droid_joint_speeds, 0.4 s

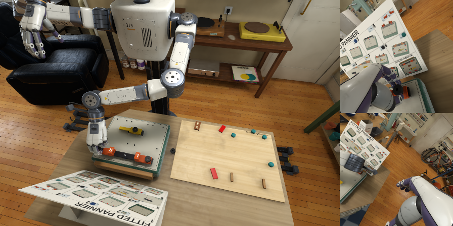R joints 113 69 -67 128 -88 101 -122, 408 -266 450, 0 0 -100, 100 0 0, 96, tips 15 -12 123, 21 106 124, 4 106 125, -13 107 122, -28 104 102. L joints 75 3 -88 73 37 -83 88, 637 -64 123, 3 -2 -100, -97 -24 -2, 20, tips 15 -31 124, 23 -65 125, 6 -66 125, -10 -43 56, -22 -42 51. Torso joints 786. Base. Camera 889 315 772, -61 -13 -78, -21 98 -1

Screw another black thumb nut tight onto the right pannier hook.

[0.00, 0.00, 0.00, 0.00, 0.00, 0.00, 0.00, 0.00, 0.000, 0.000, 0.000, 0.000, 0.000, 0.000, 0.000, 0.000, 0.000, 0.000, 0.000, 0.000, 0.000, 0.000, 0.000, -0.03, -0.01, -0.01, -0.05, 0.00, 0.02, -0.02, 0.95, 0.000, 0.000, 0.000, 0.000, 0.000, 0.000, 0.000, 0.000, 0.000, 0.000, 0.000, 0.000, 0.000, 0.000, 0.000, 0.000, 0.000, 0.000, 0.000]
